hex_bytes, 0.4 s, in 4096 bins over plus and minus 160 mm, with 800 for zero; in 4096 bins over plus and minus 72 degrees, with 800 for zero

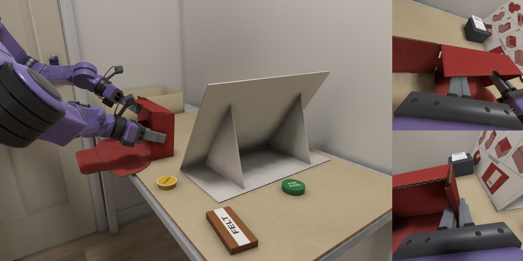R -118 268 753, 79 40 47, 50 1 -86, 13. L -218 216 908, 80 60 4, 23 -24 -94, 0. Base. Camera 1112, -1 31 95, 100 2 0

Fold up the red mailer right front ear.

800800800800800800FEF67C79C6F0800800800FFF800800800
